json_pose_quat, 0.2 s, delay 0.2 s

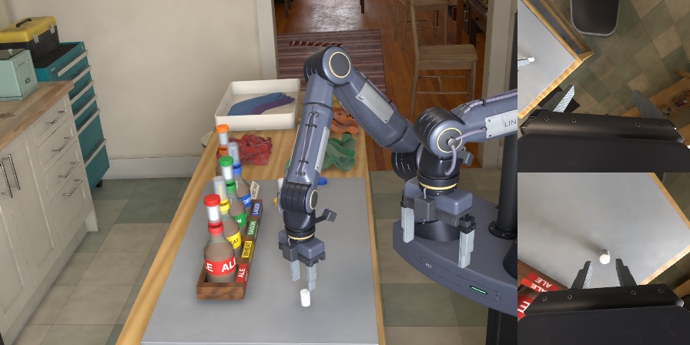R 437 -241 941, 0 0 -100, 0 100 0, 44. L 430 120 1189, 0 0 -100, 0 100 0, 110. Base. Camera 1246 708 1829, -54 -72 -43, -77 63 -9
{"right": {"position": [0.437, -0.241, 0.941], "rotation": [0.000, -0.002, -1.000, 0.002], "gripper": 0.044}, "left": {"position": [0.430, 0.120, 1.189], "rotation": [0.001, 0.000, -1.000, 0.000], "gripper": 0.110}, "base": [0.000, 0.000, 0.000]}

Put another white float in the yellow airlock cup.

{"right": {"position": [0.436, -0.239, 0.938], "rotation": [-0.001, -0.003, -1.000, 0.002]}, "left": {"position": [0.429, 0.120, 1.189], "rotation": [0.000, 0.000, -1.000, 0.000]}, "base": [0.000, 0.000, 0.001]}
